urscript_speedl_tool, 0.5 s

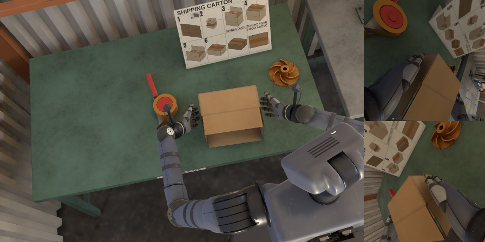R 119 1509 658, -98 18 3, 16 76 63, 30, tips 56 104 74, 27 143 97, 4 153 102, -18 145 97, -40 123 85. L -80 1510 636, 95 18 24, 29 -76 -58, 29, tips 56 -104 74, 27 -144 97, 5 -153 102, -17 -142 101, -40 -123 85. Base. Camera 1674, -11 92 37, 99 12 0

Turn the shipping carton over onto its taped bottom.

speedl(in_tool([-0.060, 0.010, 0.003, 0.01, 0.16, -0.70]), a=5) # right
rq_move(177) # right
set_thumb([0.000, 0.000, 0.000]) # right
set_index([0.000, 0.000, 0.000]) # right
set_middle([0.000, 0.000, 0.000]) # right
set_ring([0.000, 0.000, 0.000]) # right
set_little([0.000, 0.000, 0.000]) # right
speedl(in_tool([-0.062, -0.010, 0.003, 0.01, 0.17, 0.71]), a=5) # left
rq_move(177) # left
set_thumb([0.000, 0.000, 0.000]) # left
set_index([0.000, 0.000, 0.000]) # left
set_middle([0.000, 0.000, 0.000]) # left
set_ring([0.000, 0.000, 0.000]) # left
set_little([0.000, 0.000, 0.000]) # left
set_base([0.000, 0.000, 0.000])
